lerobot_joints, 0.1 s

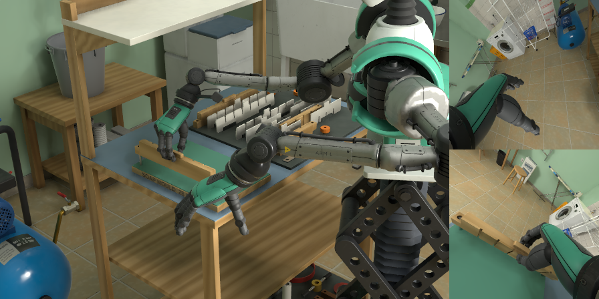R joints 42 16 -27 68 54 -72 -44, 583 -102 912, 1 0 -100, 51 86 1, 15, tips 15 31 124, 24 61 125, 6 61 125, -10 43 56, -22 41 51. L joints 88 119 -90 129 82 -50 13, 336 449 1069, 0 0 -100, -100 0 0, 96, tips 15 12 123, 21 -106 124, 4 -106 125, -13 -107 122, -28 -104 102. Torso joints 352. Base. Camera 47 1548 1833, 21 -86 -47, -98 -22 -3
{"right_j1.pos": 42.5, "right_j2.pos": 15.6, "right_j3.pos": -27.1, "right_j4.pos": 67.5, "right_j5.pos": 53.9, "right_j6.pos": -71.6, "right_j7.pos": -43.7, "right_grip.pos": 15, "right_thumb_x.pos": 15.1, "right_thumb_y.pos": 31.4, "right_thumb_z.pos": 124.4, "right_index_x.pos": 23.6, "right_index_y.pos": 61.0, "right_index_z.pos": 125.4, "right_middle_x.pos": 6.2, "right_middle_y.pos": 61.3, "right_middle_z.pos": 125.4, "right_ring_x.pos": -10.2, "right_ring_y.pos": 42.7, "right_ring_z.pos": 56.2, "right_little_x.pos": -21.9, "right_little_y.pos": 41.3, "right_little_z.pos": 51.0, "left_j1.pos": 88.2, "left_j2.pos": 119.2, "left_j3.pos": -89.6, "left_j4.pos": 128.9, "left_j5.pos": 82.1, "left_j6.pos": -50.1, "left_j7.pos": 12.7, "left_grip.pos": 100, "left_thumb_x.pos": 15.1, "left_thumb_y.pos": 12.0, "left_thumb_z.pos": 123.1, "left_index_x.pos": 21.1, "left_index_y.pos": -105.7, "left_index_z.pos": 124.2, "left_middle_x.pos": 4.0, "left_middle_y.pos": -106.2, "left_middle_z.pos": 125.3, "left_ring_x.pos": -12.5, "left_ring_y.pos": -106.9, "left_ring_z.pos": 121.5, "left_little_x.pos": -28.1, "left_little_y.pos": -104.4, "left_little_z.pos": 102.2, "t1.pos": 351.8, "forward.pos": 0.0, "left.pos": 0.0, "turn_left.pos": 0.0}

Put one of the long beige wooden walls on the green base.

{"right_j1.pos": 42.3, "right_j2.pos": 15.8, "right_j3.pos": -27.1, "right_j4.pos": 68.1, "right_j5.pos": 53.9, "right_j6.pos": -71.8, "right_j7.pos": -43.4, "right_grip.pos": 0, "right_thumb_x.pos": 16.5, "right_thumb_y.pos": 50.4, "right_thumb_z.pos": 118.3, "right_index_x.pos": 22.1, "right_index_y.pos": 50.8, "right_index_z.pos": 122.0, "right_middle_x.pos": 5.9, "right_middle_y.pos": 52.2, "right_middle_z.pos": 122.1, "right_ring_x.pos": -10.5, "right_ring_y.pos": 42.2, "right_ring_z.pos": 56.0, "right_little_x.pos": -21.4, "right_little_y.pos": 40.9, "right_little_z.pos": 51.3, "left_j1.pos": 88.2, "left_j2.pos": 119.3, "left_j3.pos": -89.6, "left_j4.pos": 129.0, "left_j5.pos": 82.1, "left_j6.pos": -50.1, "left_j7.pos": 12.7, "left_grip.pos": 100, "left_thumb_x.pos": 15.1, "left_thumb_y.pos": 12.0, "left_thumb_z.pos": 123.1, "left_index_x.pos": 21.1, "left_index_y.pos": -105.7, "left_index_z.pos": 124.2, "left_middle_x.pos": 4.0, "left_middle_y.pos": -106.2, "left_middle_z.pos": 125.3, "left_ring_x.pos": -12.5, "left_ring_y.pos": -106.9, "left_ring_z.pos": 121.5, "left_little_x.pos": -28.1, "left_little_y.pos": -104.4, "left_little_z.pos": 102.2, "t1.pos": 351.8, "forward.pos": 0.0, "left.pos": 0.0, "turn_left.pos": 0.0}
